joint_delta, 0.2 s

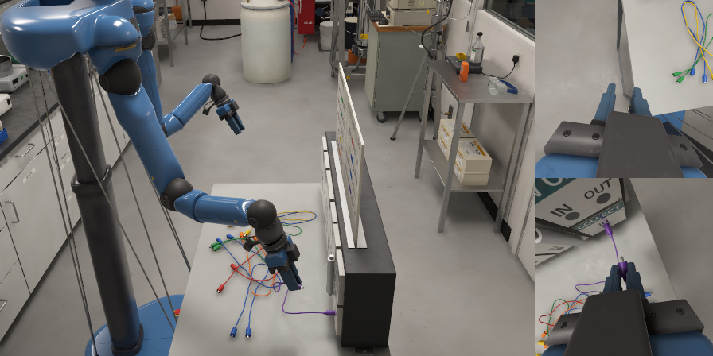R joints 44 23 83 9 -87 -20, 512 -579 180, 35 -11 -93, -38 -93 -3, 14. L joints 39 -5 125 28 -104 -53, 413 354 222, 45 -21 -87, -43 -90 0, 28. Torso joints 831. Base. Camera 365 -1627 1094, 7 87 -49, 100 -9 -3

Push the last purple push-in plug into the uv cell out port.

R505565400545545367486 L499501499499501501500 B500500500
